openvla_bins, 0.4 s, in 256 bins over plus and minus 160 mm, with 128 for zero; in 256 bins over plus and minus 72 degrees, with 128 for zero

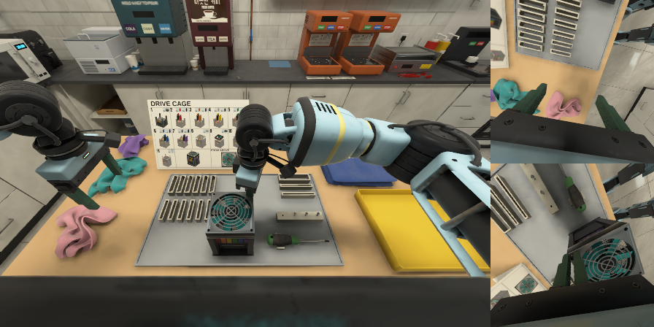R 16 76 477, -1 69 72, -28 69 -67, 8. L -347 57 421, -1 70 72, -1 72 -70, 93. Base. Head 0 46. Camera 587, 0 -69 -72

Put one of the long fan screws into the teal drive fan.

127 128 128 128 149 150 0 128 128 128 128 128 128 216 128 128 128 128 128
